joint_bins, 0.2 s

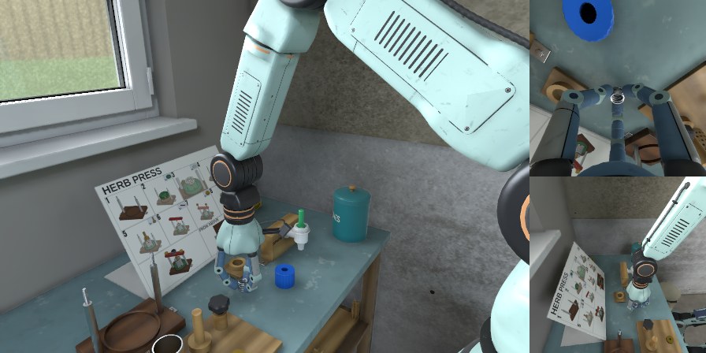R joints -4 37 110 -1 24 -110, 431 34 32, -1 0 -100, -42 91 0, 16, tips 0 -17 146, 13 8 146, -14 8 146. Torso joints 200. Base. Camera -55 407 495, 69 -63 -35, -68 -74 -2

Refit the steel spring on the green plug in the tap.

136 112 131 132 140 108 3 128 128 128 128 128 128 129 127 127 128 128 128 128
